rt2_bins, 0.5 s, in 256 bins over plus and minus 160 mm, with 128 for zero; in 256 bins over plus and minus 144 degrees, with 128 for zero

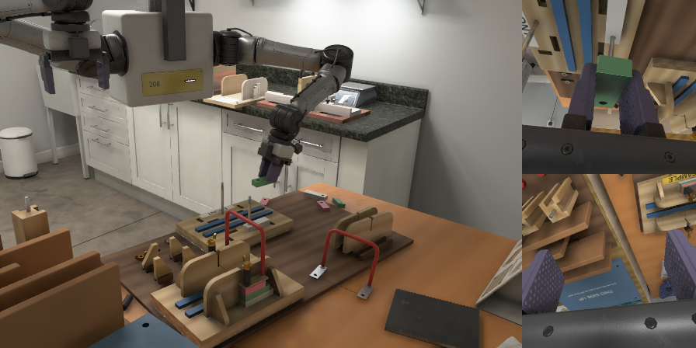R 466 -398 519, 0 0 -100, 0 100 0, 94. L 428 124 199, -3 -31 -95, 100 -1 -3, 24. Base. Camera 1436 -668 698, -74 56 -36, 60 80 3

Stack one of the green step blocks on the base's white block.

0 128 128 128 128 128 128 0 130 106 115 128 128 132 252 128 128 128
